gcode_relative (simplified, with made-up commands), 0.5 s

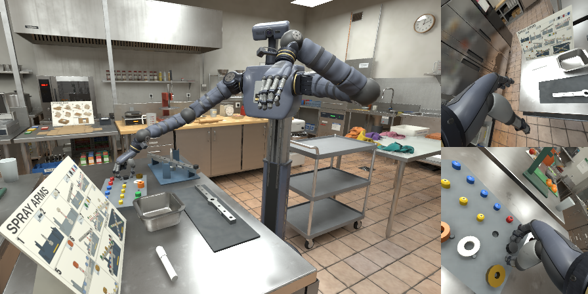R 643 -493 931, 0 0 -100, 91 -42 -1, 36, tips 15 21 125, 23 72 126, 7 73 125, -10 40 66, -22 39 60. L 562 237 1327, 0 0 -100, -100 0 0, 96, tips 15 12 123, 21 -106 124, 4 -106 125, -13 -107 122, -28 -104 102. Base. Camera 1281 565 1392, -78 -57 -26, -59 81 1

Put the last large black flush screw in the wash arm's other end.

T1 G91 G1 X1.3 Y-0.4 Z0.5 A0.0 B0.0 C0.0 S24.2
T1 M100 (thumb) -0.1 6.4 0.0
T1 M100 (index) -0.6 -7.3 0.6
T1 M100 (middle) -0.2 -6.9 -0.8
